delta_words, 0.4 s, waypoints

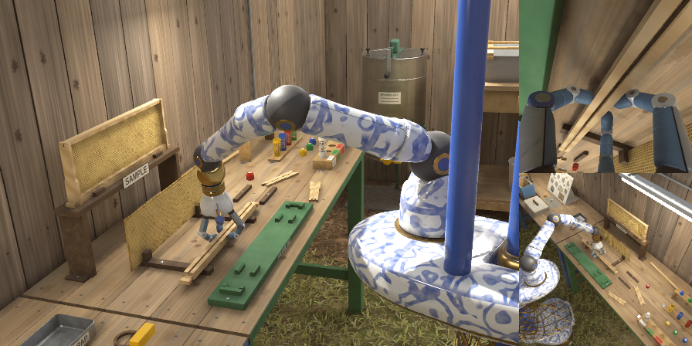R -143 705 1428, 5 98 17, -94 -1 34, 27, tips 0 -26 133, 15 11 131, -16 12 131. Base. Camera 726, -2 35 94, 100 6 0

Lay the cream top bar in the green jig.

R right 14 up 32 near 4 close 15t500509496i499492498m501492498
